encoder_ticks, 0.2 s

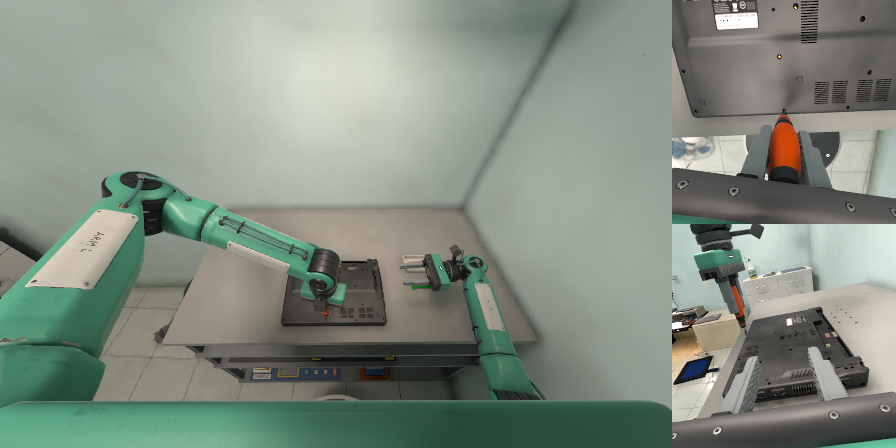R joints 10 18 5 79 -80 99 -90, 526 -228 118, -1 99 -12, 100 1 0, 50. L joints 85 19 -117 115 72 -67 -92, 412 30 122, 0 0 -100, -22 -98 0, 26. Torso joints 767. Base. Head 0 46. Camera 136 -1 759, 69 0 -72, 0 -100 0
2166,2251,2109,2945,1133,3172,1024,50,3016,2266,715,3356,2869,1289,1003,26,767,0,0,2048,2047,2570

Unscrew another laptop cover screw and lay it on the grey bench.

2166,2251,2109,2946,1134,3172,1025,50,3050,2250,679,3358,2886,1326,676,0,767,0,0,2048,2047,2570
